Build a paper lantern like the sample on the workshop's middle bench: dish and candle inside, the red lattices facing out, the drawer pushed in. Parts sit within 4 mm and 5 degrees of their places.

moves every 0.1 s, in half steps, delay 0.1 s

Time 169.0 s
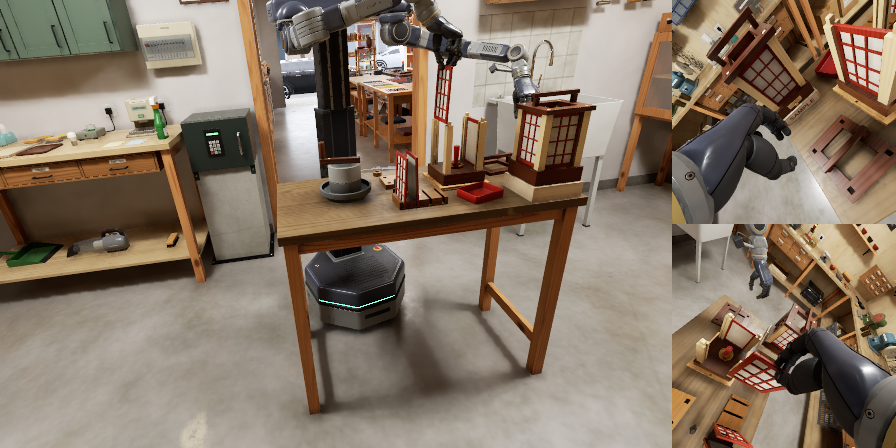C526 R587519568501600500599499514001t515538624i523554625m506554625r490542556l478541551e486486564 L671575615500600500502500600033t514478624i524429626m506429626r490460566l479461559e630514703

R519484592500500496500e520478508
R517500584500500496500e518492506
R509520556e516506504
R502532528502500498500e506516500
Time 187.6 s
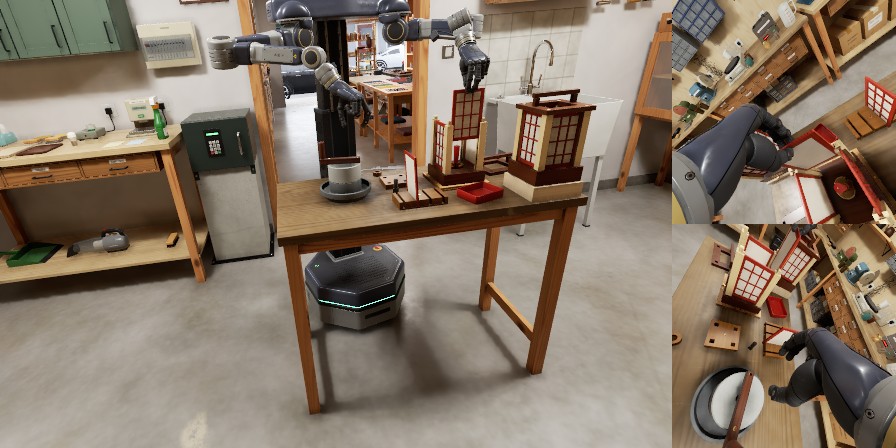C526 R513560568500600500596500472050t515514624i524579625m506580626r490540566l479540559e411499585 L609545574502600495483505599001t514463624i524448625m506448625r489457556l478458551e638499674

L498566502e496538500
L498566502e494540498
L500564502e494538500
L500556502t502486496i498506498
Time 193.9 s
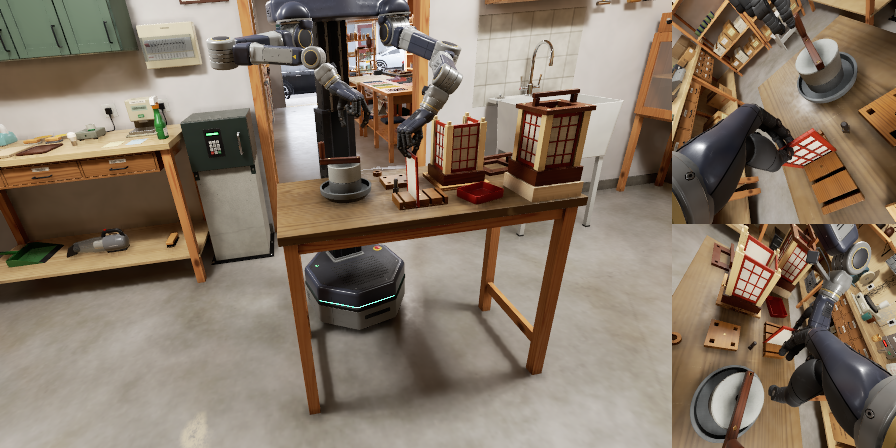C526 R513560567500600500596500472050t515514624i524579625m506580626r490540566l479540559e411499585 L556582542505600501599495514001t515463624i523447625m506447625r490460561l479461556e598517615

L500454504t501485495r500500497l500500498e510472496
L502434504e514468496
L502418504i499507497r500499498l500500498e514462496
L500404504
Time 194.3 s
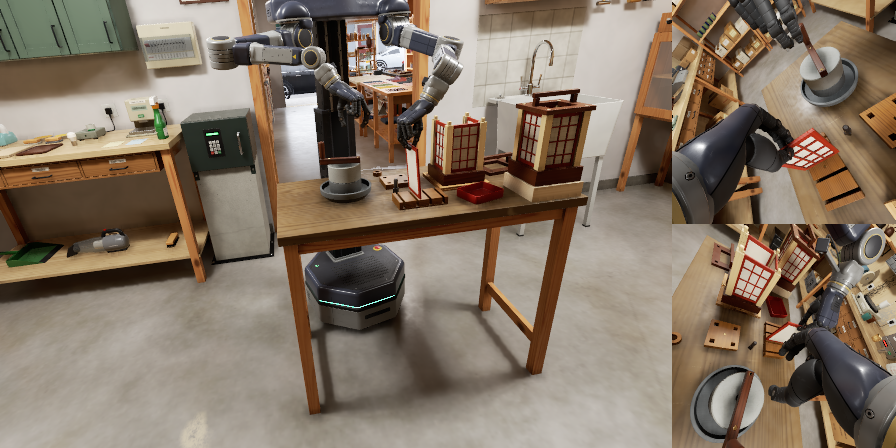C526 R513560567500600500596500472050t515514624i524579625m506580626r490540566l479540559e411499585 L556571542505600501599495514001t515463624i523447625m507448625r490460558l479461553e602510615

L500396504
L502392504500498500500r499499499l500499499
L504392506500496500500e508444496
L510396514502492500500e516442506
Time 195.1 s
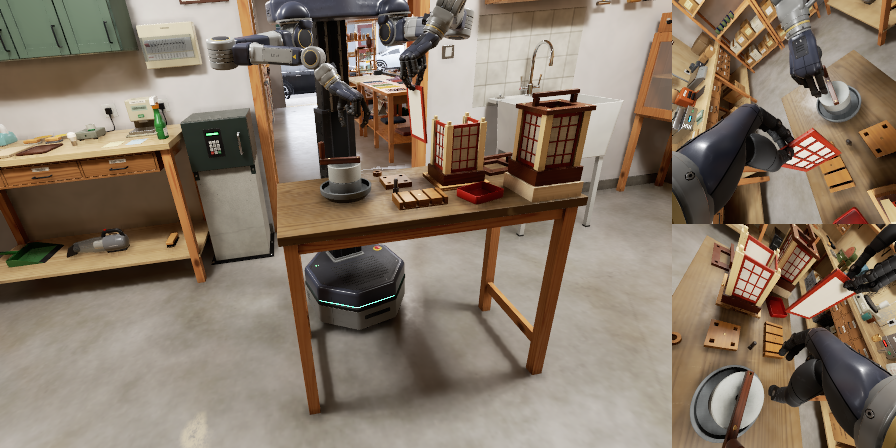C526 R513560567500600500596500472050t515514624i524579625m506580626r490540566l479540559e411499585 L561527549504600501595495530001t515463624i524447625m507448625r490458556l478459551e616490624

L559450575498448504500e579470599
L563468583500444504500e573474613
L563480585500442504500
L563484585498440504500
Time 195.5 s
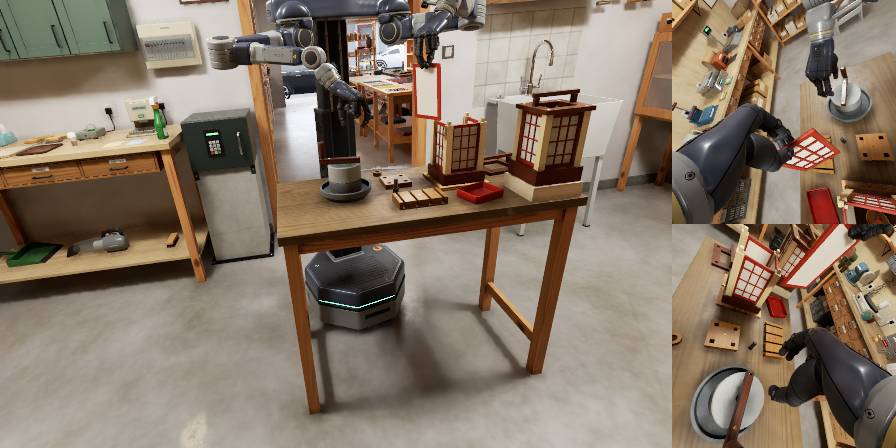C526 R513560568500600500596500472050t515514624i524579625m506580626r490540566l479540559e411499585 L574518565502600501576498565001t515463624i524447625m507448625r490458556l478459551e632484649

L563484585498440502500e536494622
L563486587498440502500e523502616
L563486585498440502500
L563490583498440502500
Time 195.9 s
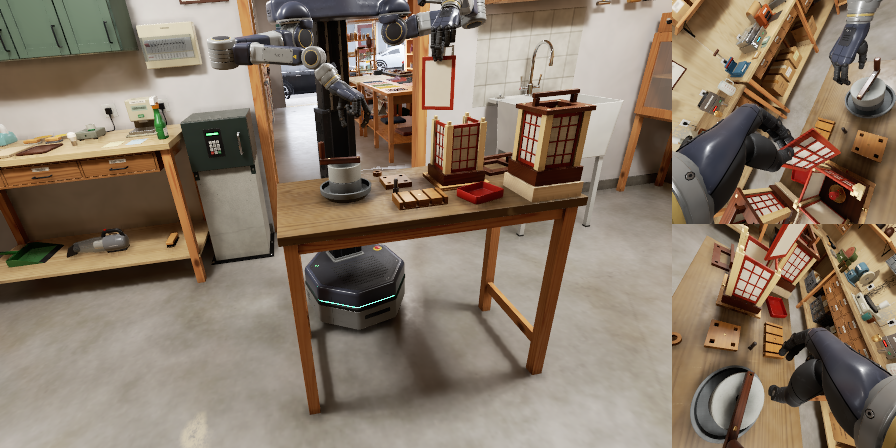C526 R513560568500600500596500472050t515514624i524579625m506580626r490540566l479540559e411500585 L588515583500600498539502592001t515463624i524447625m507448625r490458556l478459551e637483676

L561494581498442500500
L557506577498446500500e481486608
L551518569498452500500e475490596
L533530546500468500500
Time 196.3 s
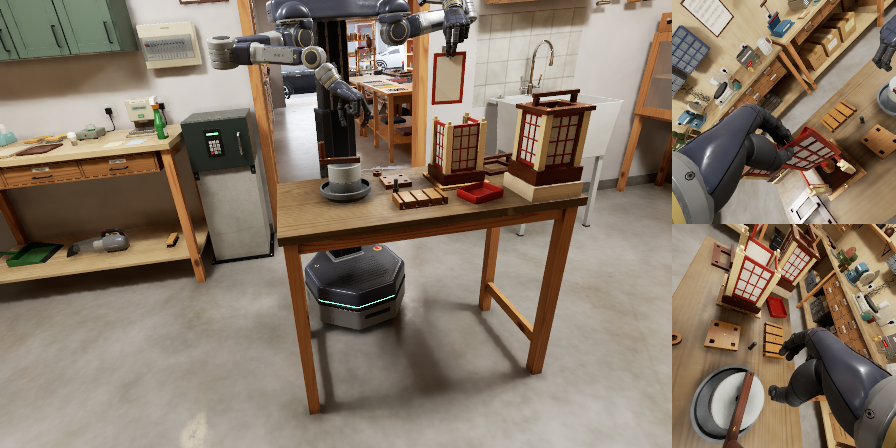C526 R513560568500600500596500472050t515514624i524579625m506580626r490540566l479540559e411499585 L601515600500600496497504600001t515463624i524447625m507448625r490458556l478459551e633481700

L514536522500484500500
L504524506
hold
hold
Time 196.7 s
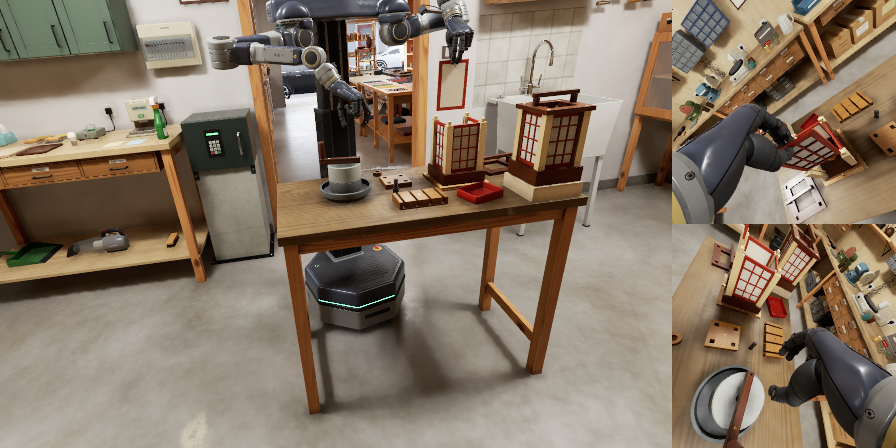C526 R513560568500600500596500472050t515514624i524579625m506580626r490540566l479540559e411499585 L605521605501600495486505599001t515463624i524447625m507448625r490458556l478459551e632483704

hold
hold
hold
L498500502
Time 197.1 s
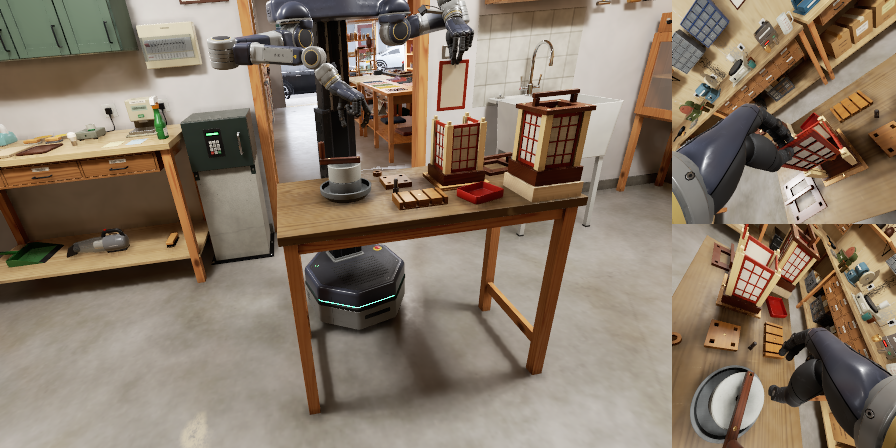C526 R513560568500600500596500472050t515514624i524579625m506580626r490540566l479540559e411499585 L604521605501600496486504599001t515463624i524447625m507448625r490458556l478459551e632483704

hold
L496500502
hold
L498498502t502485495i499506498m499508496r500499499l500499500
hold
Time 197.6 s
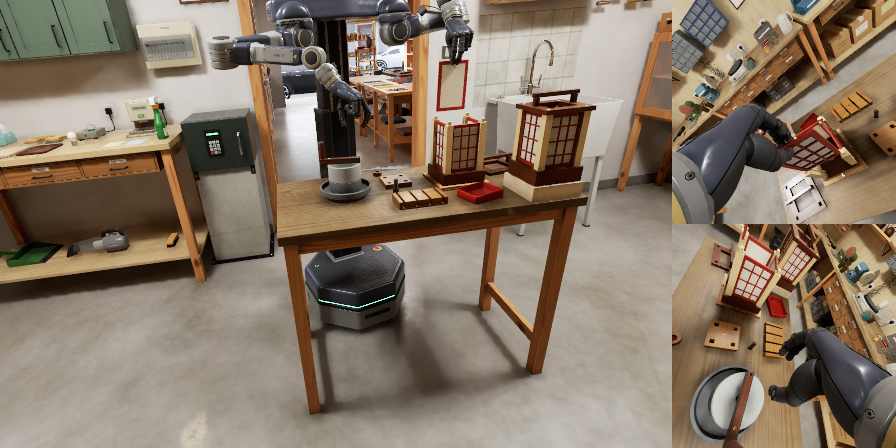C526 R513560568500600500596500472050t515514624i524579625m506580626r490540566l479540559e411499585 L604521605501600496486504599001t515463624i524447625m507448625r490458556l478459551e632483704

L500502502
L500506502498500498500
L500508502496500498500
L500506502
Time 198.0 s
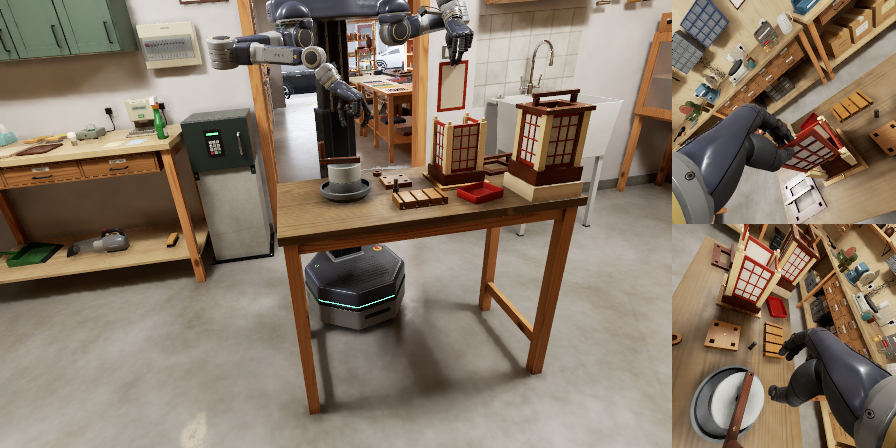C526 R513560568500600500596500472050t515514624i524579625m506580626r490540566l479540559e411499585 L604522605502600495486505599001t516463624i524447626m507448625r490457556l478458551e632484705

L500508502
L498518502
L498528502
L498528502
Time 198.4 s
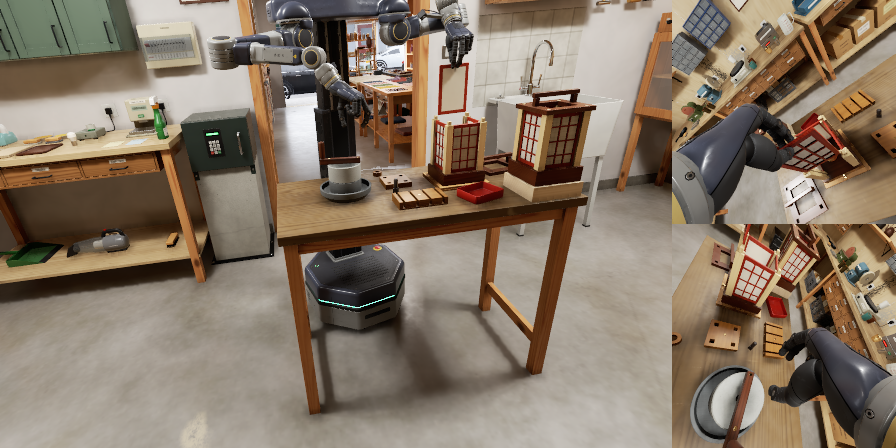C526 R513560568500600500596500472050t515514624i524579625m506580626r490540566l479540559e411499585 L604525605501600494486506599001t516463624i524447626m507448625r490457556l478458551e632487705

L498520502
L498510502
Le500494500
hold
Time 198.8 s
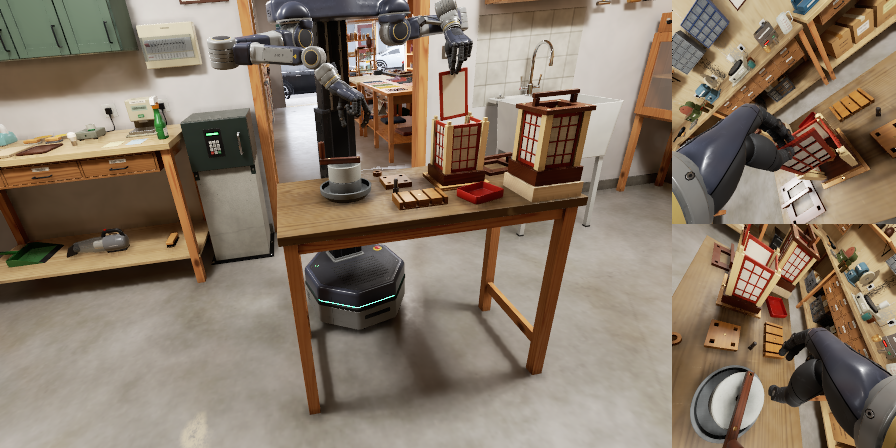C526 R513560568500600500596500472050t515514624i524579625m506580626r490540566l479540559e411499585 L604529604501600494486506599001t516463624i524447626m507448625r490457556l478458551e632488705

hold
L504492504500500502500
L504480504
L502474504500502502500
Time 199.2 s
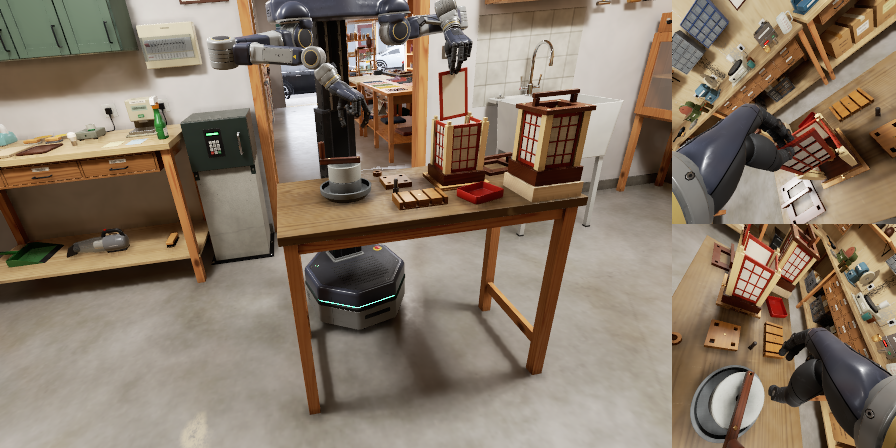C526 R513560568500600500596500472050t515514624i524579625m506580626r490540566l479540559e411499585 L604528604501600494486506599001t516463624i524447626m507448625r490457556l478458551e632487706

L500474504498504504500
L502476504498504510500
L504480504496506512500
L504490504498506508500
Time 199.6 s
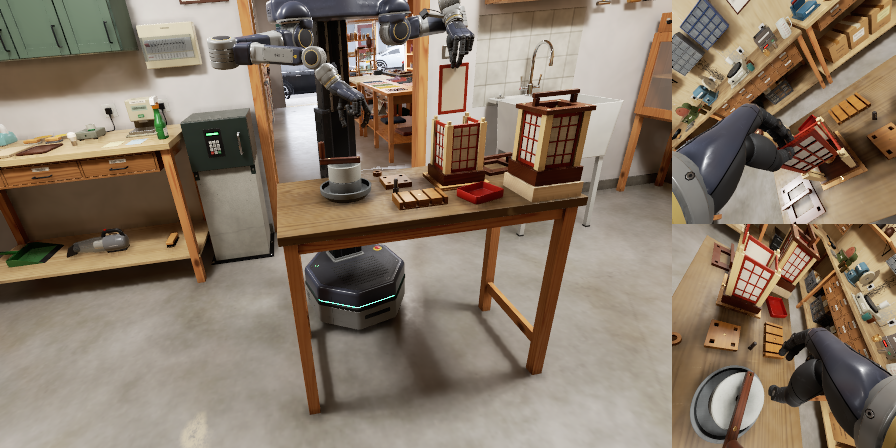C526 R513560568500600500596500472050t515514624i524579625m506580626r490540566l479540559e411499585 L605522605495600493488507599001t516463624i524447626m507448625r490457556l478458551e631489708

L500496502
hold
hold
hold
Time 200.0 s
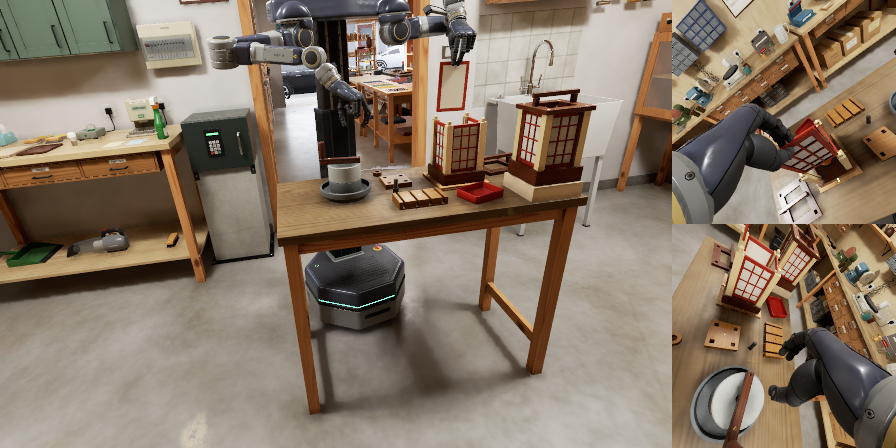C526 R513560568500600500596500472050t515514624i524579625m506580626r490540566l479540559e411499585 L605522605493599492490507599001t516463624i524447626m507448625r490457556l478458551e631490708

hold
L496502502500498496500
L494504500498498492500
hold
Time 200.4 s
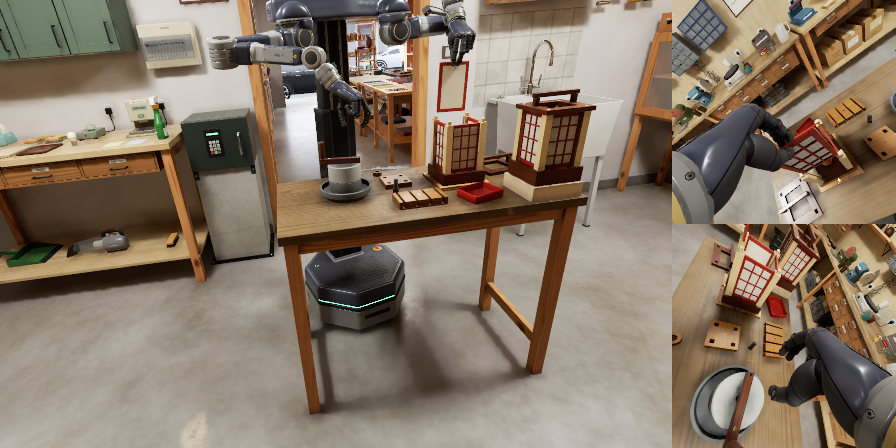C526 R513560568500600500596500472050t515514624i524579625m506580626r490540566l479540559e411499585 L605522605496600492490508599001t516463624i524447626m507448625r490457556l478458551e632489707

L496500502500500498500
hold
hold
hold
L500502502e498490500
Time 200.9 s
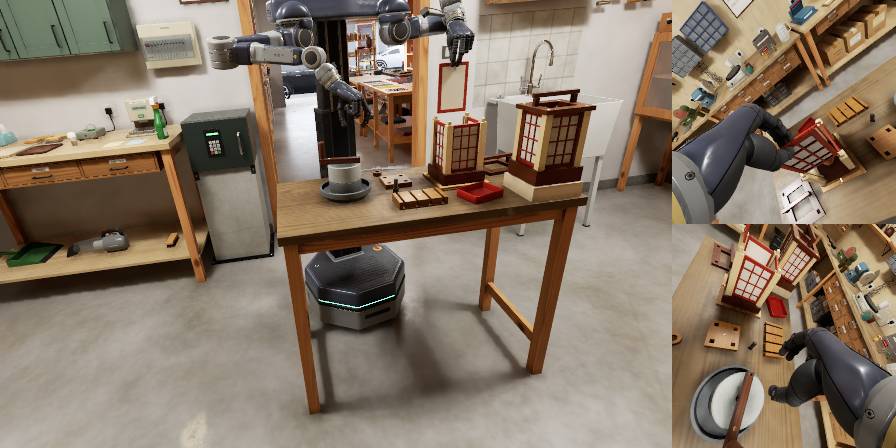C526 R513560568500600500596500472050t515514624i524579625m506580626r490540566l479540559e411499585 L605523605497600492490508599001t516463624i524447626m507448625r490457556l478458551e632489707

L500506502e498494498
L498508502502498500500
L498510502
L498512502
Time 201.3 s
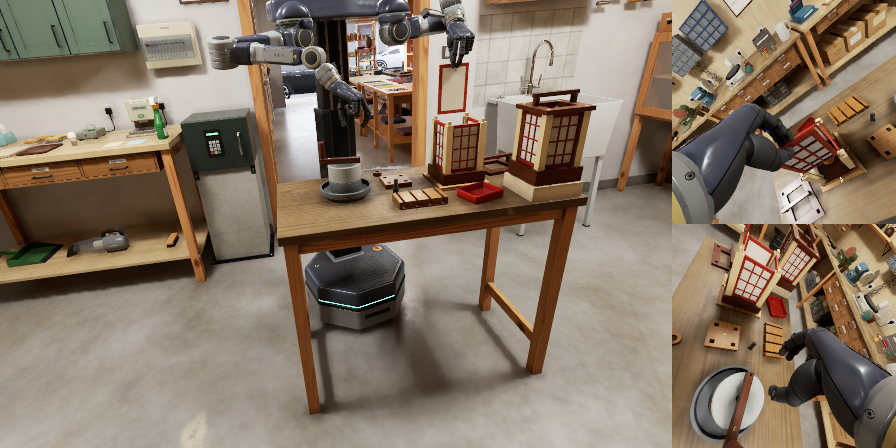C526 R513560568500600500596500472050t515514624i524579625m506580626r490540566l479540559e411499585 L605524605497600493489507599001t516463624i524447626m507448625r490457556l478458551e632488707

L498510502
L500510502
L498510504
L498510504
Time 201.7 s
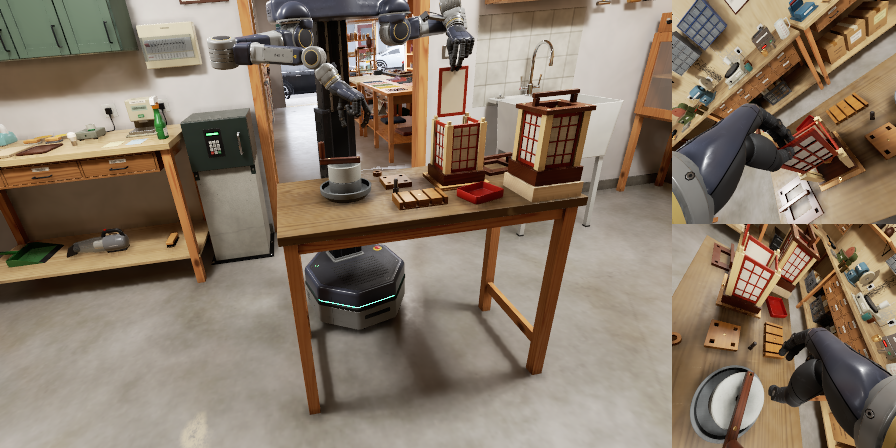C526 R513560568500600500596500472050t515514624i524579625m506580626r490540566l479540559e411499585 L605527605497600493489506599001t516463624i524447626m507448625r490457556l478458551e632489707

L498510502t500486495i498507497
L498510502
L498510502
L500506502
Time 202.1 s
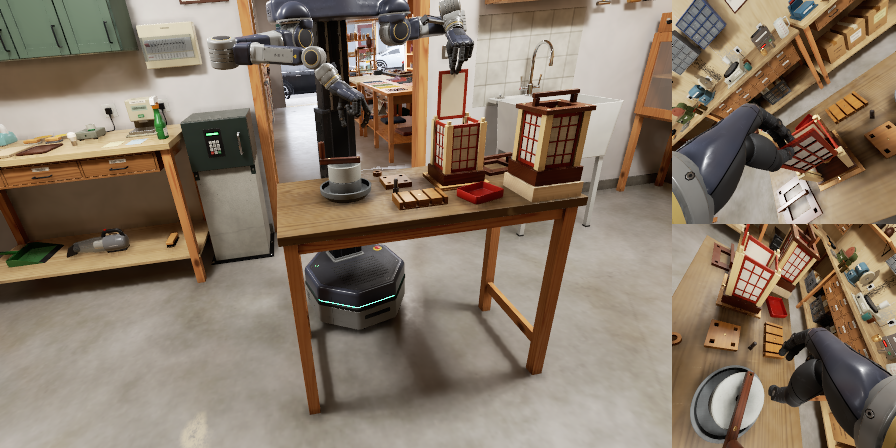C526 R513560568500600500596500472050t515514624i524579625m506580626r490540566l479540559e411499585 L604529605497600493489507599001t516463624i524447625m507448625r490457556l478458551e632491707

L500502502
hold
hold
L498518502500500498500
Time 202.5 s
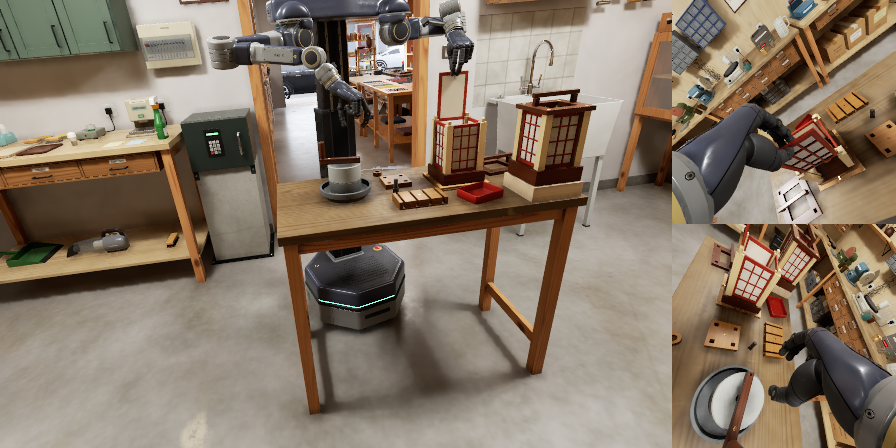C526 R513560568500600500596500472050t515514624i524579625m506580626r490540566l479540559e411499585 L605530605497600493489507599001t516463624i524447625m507448625r490457556l478458551e631491707

L498540502
L498558502e498528502
L500570502e496532500
L500576502e496542502
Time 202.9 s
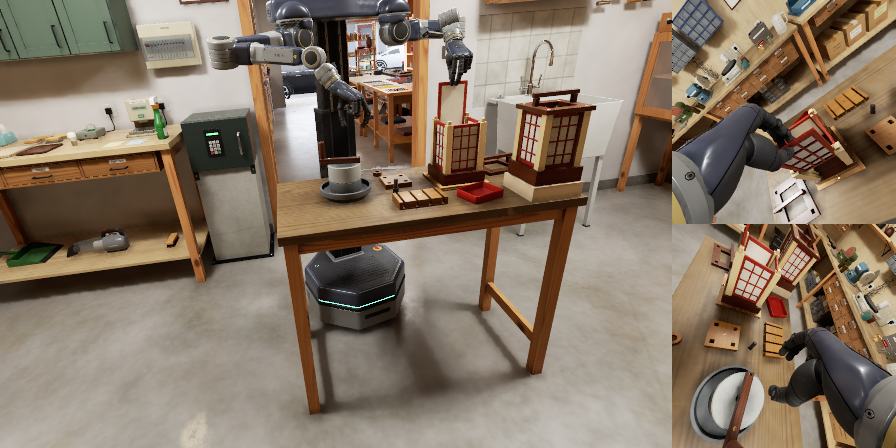C526 R513560568500600500596500472050t515514624i524579625m506580626r490540566l479540559e411499585 L605542605497600493489506599001t516463624i524447625m507448625r490457556l478458551e631497708

L498576502e494548500
L498576502e492552500
L500574502e490548502
L500570504e488544500
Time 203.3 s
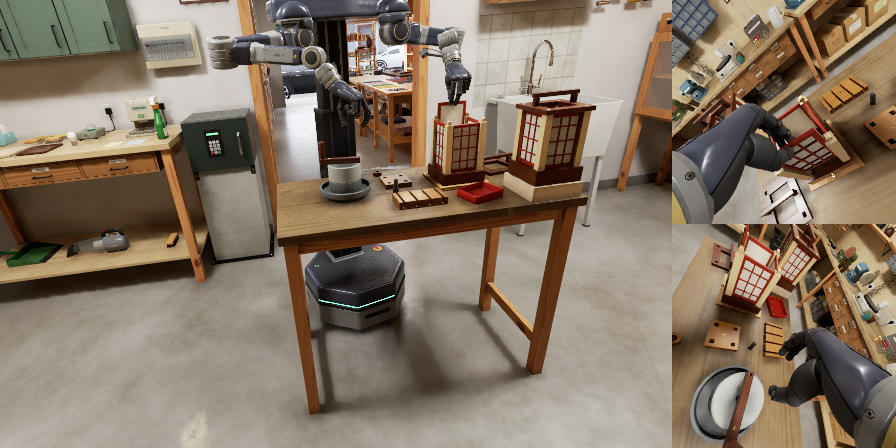C526 R513560568500600500596500472050t515514624i524579625m506580626r490540566l479540559e411499585 L605560604497600493489507599001t516463624i524447625m507448625r490457556l478458551e629508709

L500560504
L500542502
L498526502
L498512502
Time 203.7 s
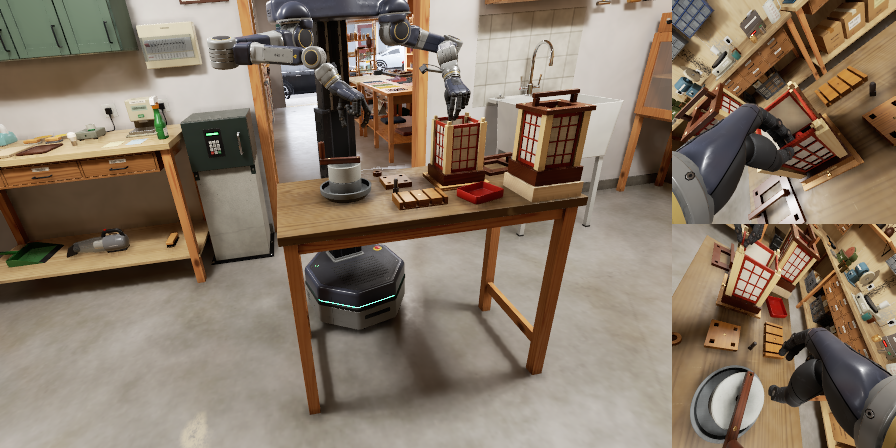C526 R513560568500600500596500472050t515514624i524579625m506580626r490540566l479540559e411499585 L605570605497600493489507599001t516463624i524447625m507448625r490457556l478458551e627515709

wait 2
Lt500493498i499503499m499504498
L500498502t501500500i500501500m500501500
L500496502t500502500i500498500m500498500
L500492502t500502500i500497500m500497500
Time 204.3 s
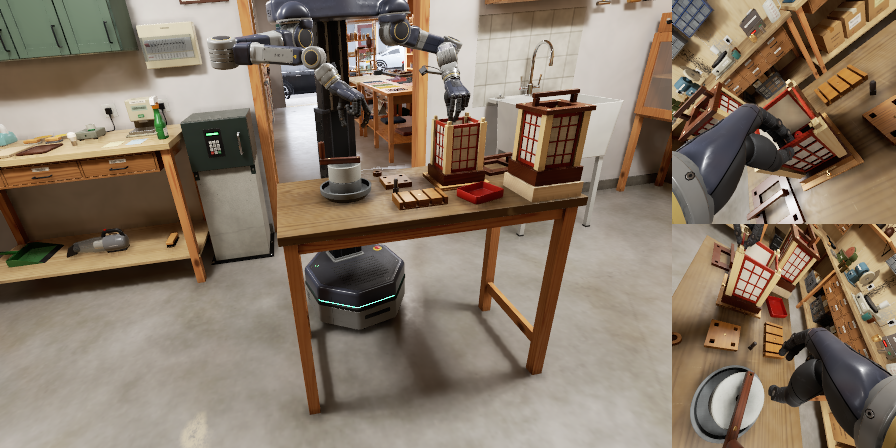C526 R513560568500600500596500472050t515514624i524579625m506580626r490540566l479540559e411499585 L605570605498600493489507599003t516464624i524446626m507447626r490457556l478458551e627515709

L498474502t500503500i500496500m500496500
L504454504t500507500i500491500m500490500r500501502l500501501
L534438512502496500500t499515500i500484500m500483500r500502506l501502505
L566434521502492498500t499511500r500501504l500501503
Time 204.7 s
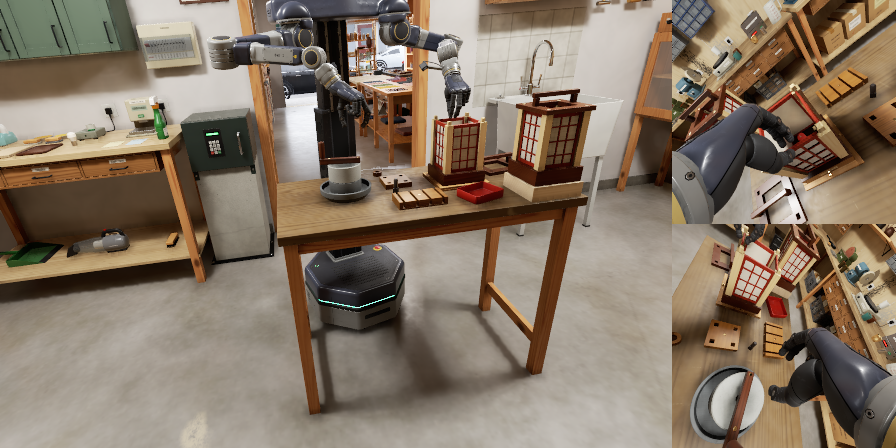C526 R513560568500600500596500472050t515514624i524579625m506580626r490540566l479540559e411499585 L606563605497600493489506599015t516470624i524439626m507439625r490458557l478458551e628508711

L594456527502490498500r500503504l501502505e490444538
L614484531502490498500i499497500r500501505l501501504e484466538
L620508534502490498500e484492528
L614526531502490498500r500499503e488510518
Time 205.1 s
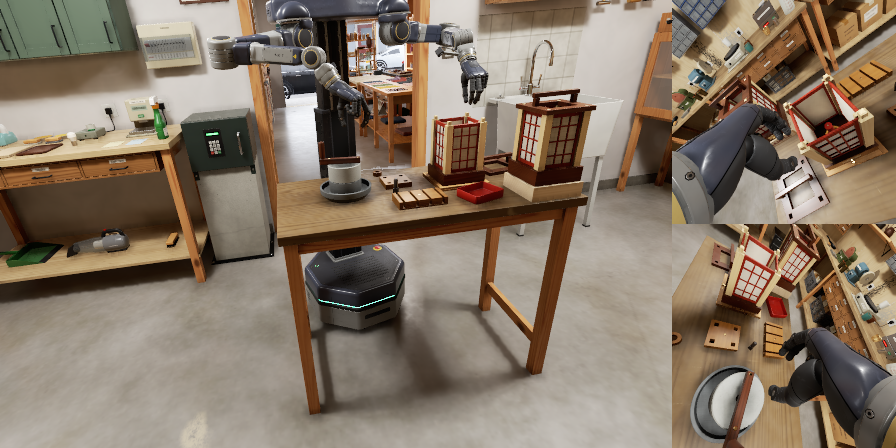C526 R513560568500600500596500472050t515514624i524579625m506580626r490540566l479540559e411499585 L628556611499600495481505598036t515479624i524428626m507428626r490460563l479461558e625500718

L600546529500490498500r500500502l500500502e492522506
L586564525500492498500
L564582521502494498500
L544592515502496498500
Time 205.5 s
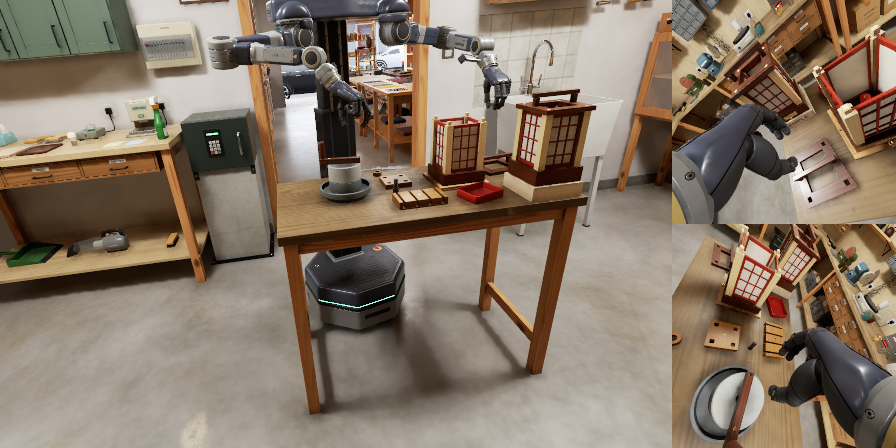C526 R513560568500600500596500472050t515514624i524579625m506580626r490540566l479540559e411499585 L649568617500600496475504597037t515479624i523428626m507427626r490460566l479461560e624508719

L526598508e496550484
L512600504500498498500
L504598504
L500594502
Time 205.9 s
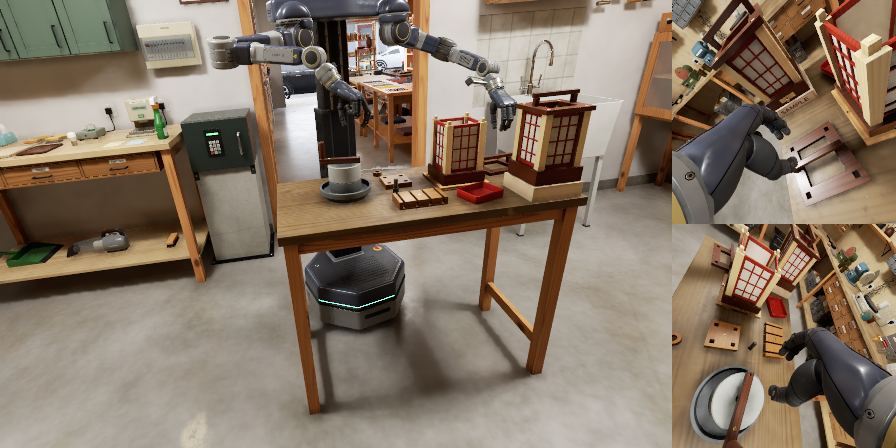C526 R513560568500600500596500472050t515514624i524579625m506580626r490540566l479540559e411499585 L655590618501600496473504596037t515479624i523428626m507427626r490460566l479461560e622520715

L498576502e492540482
L496554502
L498526502
hold
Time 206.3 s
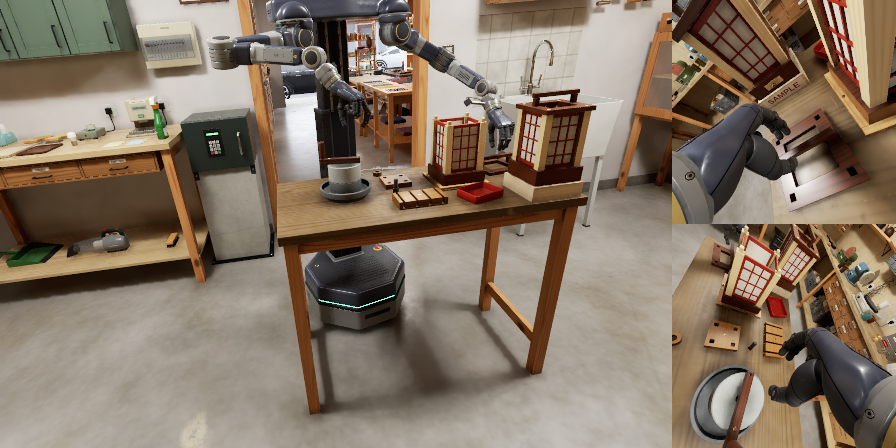C526 R513560568500600500596500472050t515514624i524579625m506580626r490540566l479540559e411499585 L655605619501600496473504596037t515479624i523428626m507427626r490460566l479461560e620527712

L500498502
hold
Lt500496500i500505500m500505500
L500508500t500495500i500506500
L500518500i500506500m500506500
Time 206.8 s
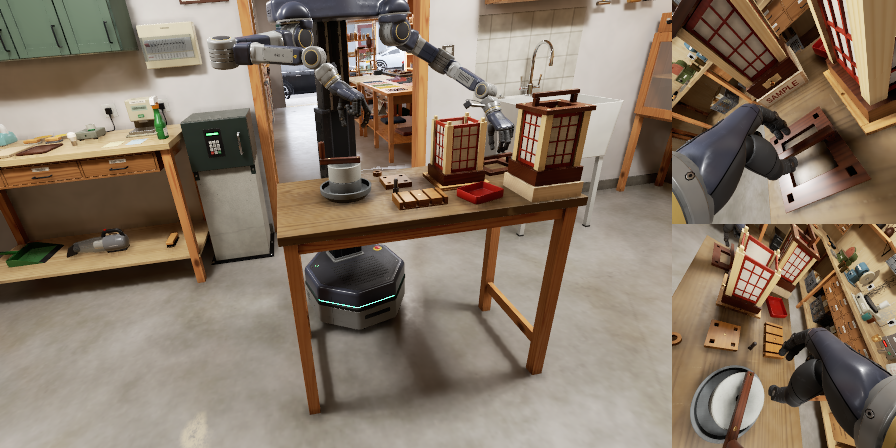C526 R513560568500600500596500472050t515514624i524579625m506580626r490540566l479540559e411499585 L655605619501600496473504596032t515477624i523430626m507430626r490460566l479461560e620527712

L500522500t500496500i500506500m500506500
L500522502t500496500i500506500m500506500
L498520502t500496500i500506500m500506500
L498516502t500496500i500506500m500506500
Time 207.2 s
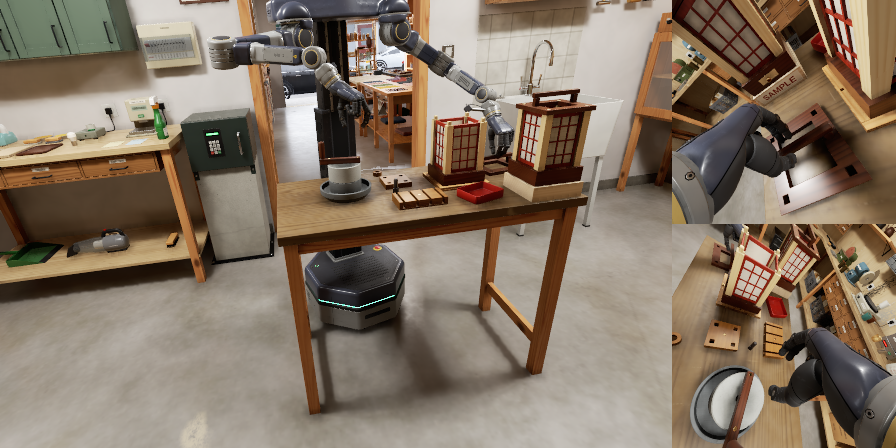C526 R513560568500600500596500472050t515514624i524579625m506580626r490540566l479540559e411499585 L655610619501600496473504596020t515472624i523438626m507437626r490460566l479461560e619530711

L498510500t500496500i500506500m500506500
Lt500496500i500506500m500506500
Lt500498500i500500499
Lt500493498i499504498m499504498r500500499l500500499
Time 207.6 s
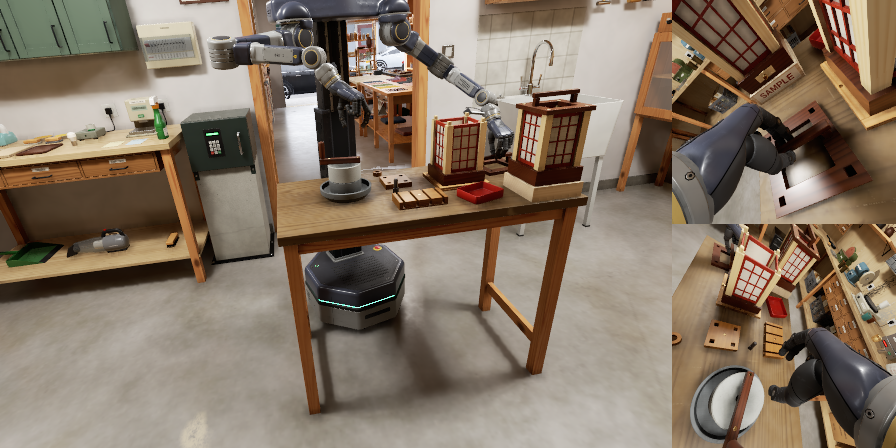C526 R513560568500600500596500472050t515514624i524579625m506580626r490540566l479540559e411499585 L655612618501600496473504596011t515469625i524443626m507443626r490460566l479461560e619531710

Lt501485495i498508497m499506496r500500497l500500497
Lt502479492i498511496m499509494l501500497
Lt502481493r500500497
Lt502480493i498511496m499510495r500500497l501499498
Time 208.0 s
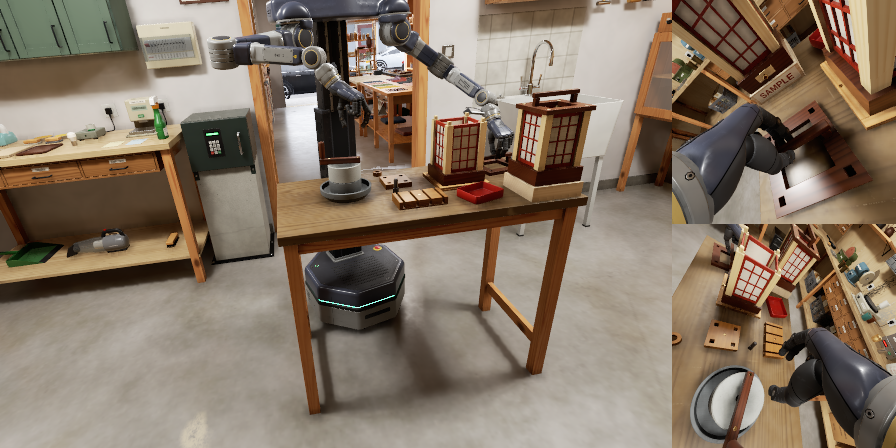C526 R513560568500600500596500472050t515514624i524579625m506580626r490540566l479540559e411499585 L655613618501600496473504596009t515467624i523444625m506444625r490460563l479461557e619531710

Lr500500497l501500498
Lr500500497l500500498
Lr500500497l500500498
hold
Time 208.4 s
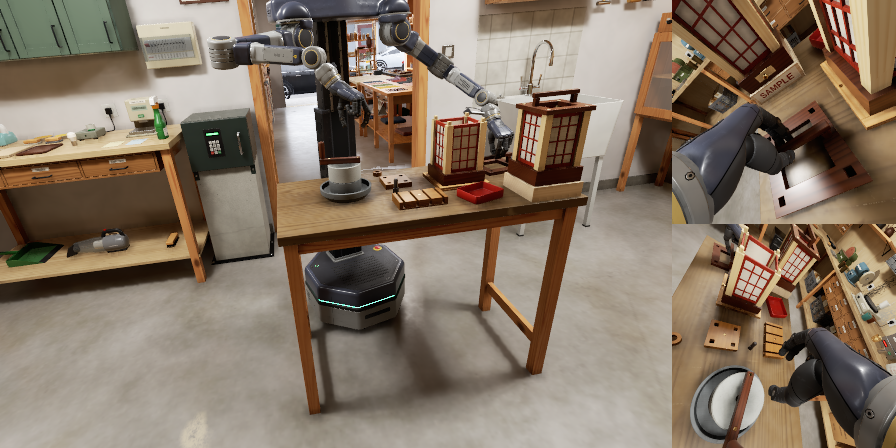C526 R513560568500600500596500472050t515514624i524579625m506580626r490540566l479540559e411499585 L655613618501600496473504596009t515468624i523444625m506444625r491460559l479460554e619531710

Lr500499498l500499498
L498496500
hold
Lr499499499l500499498
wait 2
L498472502m500509496r500499499
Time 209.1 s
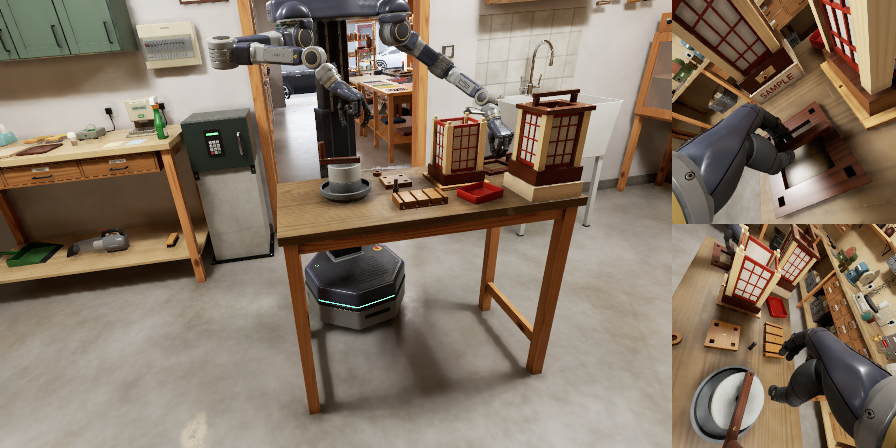C526 R513560568500600500596500472050t515514624i524579625m506580626r490540566l479540559e411499585 L655612618501600496473504596009t515468624i523444625m506444625r490459557l478459551e619531710

L498442502e514462514
L500414502e520446518
L498394500e518440522
L496386500e516440520
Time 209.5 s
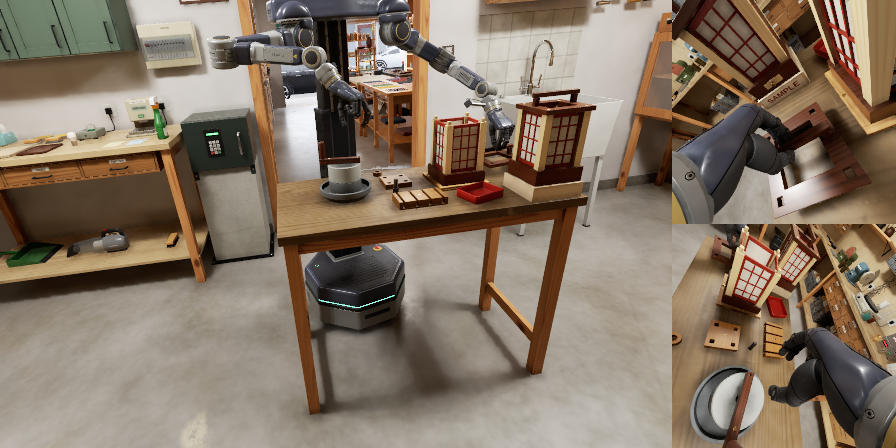C526 R513560568500600500596500472050t515514624i524579625m506580626r490540566l479540559e411499585 L655599618501600496473504596009t515468624i523444626m507444625r490458556l478459551e622521714

L498386500e512442518
L498386500e512440512
L496386500e510440510
L490388498500502500500e508438510
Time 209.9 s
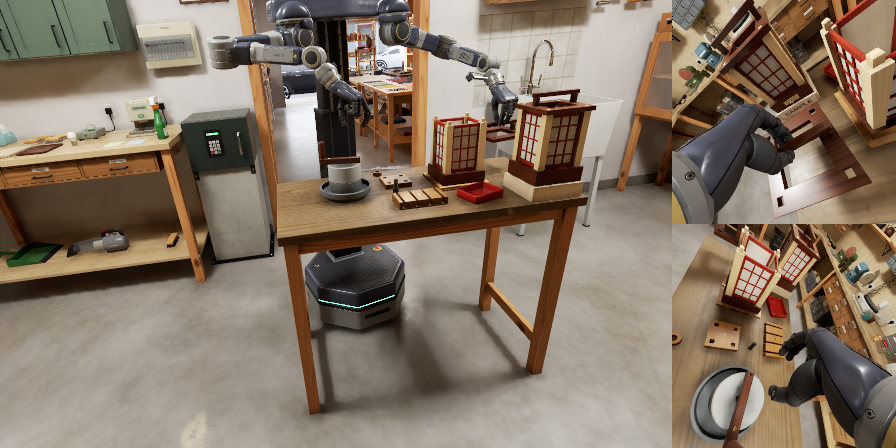C526 R513560568500600500596500472050t515514624i524579625m506580626r490540566l479540559e411499585 L655573618502600496473504596009t515468624i523444626m507444625r490458556l478459551e624508718

L480392492e508442504
L464398482500502500500e510446494
L448408471500504500500e514444484
L430428461500506500500e516448476
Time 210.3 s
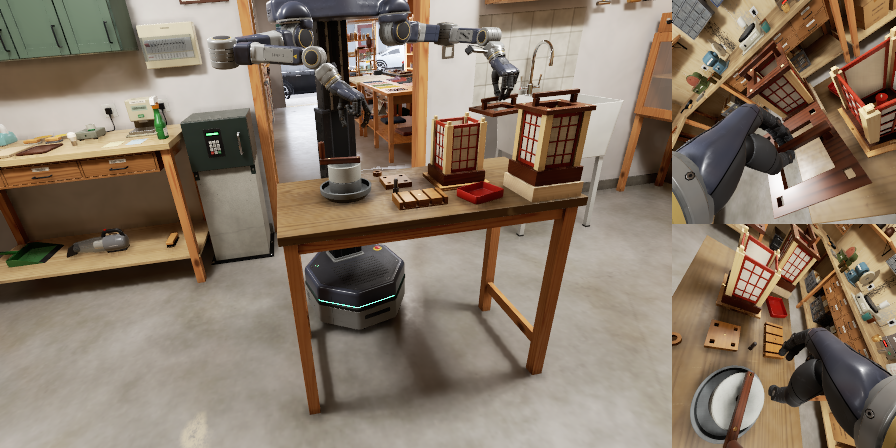C526 R513560568500600500596500472050t515514624i524579625m506580626r490540566l479540559e411499585 L650551615502600496474504597009t515468624i523444626m507444625r490458556l478459551e626495718

L415448453500506502500e520460464
L407468449500506502500e523464456
L405484447500508500500e527476444
L407496449500508500500e527484436
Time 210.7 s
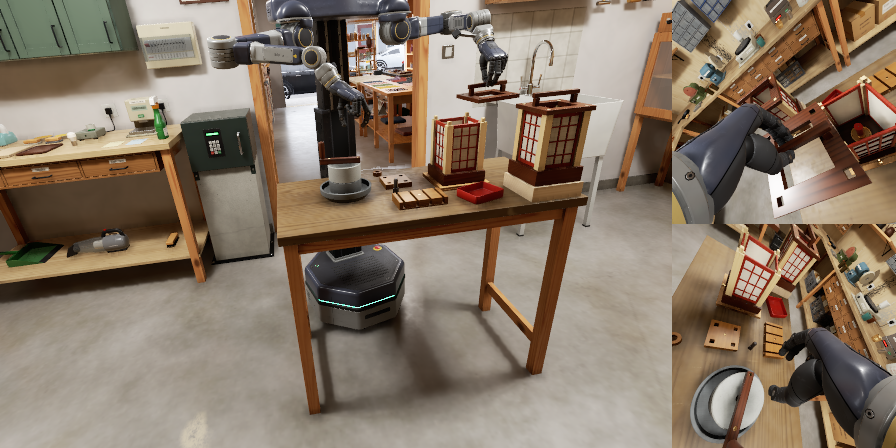C526 R513560568500600500596500472050t515514624i524579625m506580626r490540566l479540559e411499585 L631541604501600497479503598009t515468624i523444626m507444625r490458556l478459551e631487708

L409502449498508500500e525486428
L411514453500506502500e523496420
L419522457500506502500e521508422
L446534471e515518446
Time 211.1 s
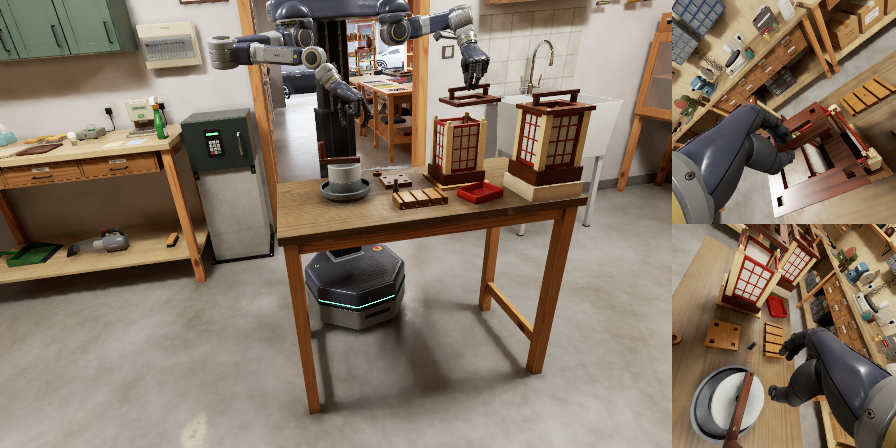C526 R513560568500600500596500472050t515514624i524579625m506580626r490540566l479540559e411499585 L612543593501600497484503599009t515468624i523444626m507444625r490458556l478459551e636486692

L472538488498502500500
L490524498
L496508502
hold
